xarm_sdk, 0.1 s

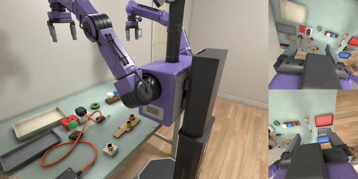R 519 -276 405, 0 0 -100, 0 -100 0, 94. L 541 245 450, 0 0 -100, 0 -100 0, 94. Base. Camera -228 617 511, 58 -69 -43, -78 -63 -3
right.set_servo_cartesian([518.6, -276.0, 404.6, 180.0, 0.0, 0.0])
right.set_gripper_position(850)
left.set_servo_cartesian([540.7, 244.7, 449.6, -180.0, 0.0, 0.0])
left.set_gripper_position(850)
base.move(0.0, 0.0, 0.0)

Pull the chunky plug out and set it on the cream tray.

right.set_servo_cartesian([518.7, -276.0, 404.6, 180.0, 0.0, 0.0])
left.set_servo_cartesian([529.1, 250.5, 405.5, -180.0, 0.0, -0.3])
left.set_gripper_position(709)
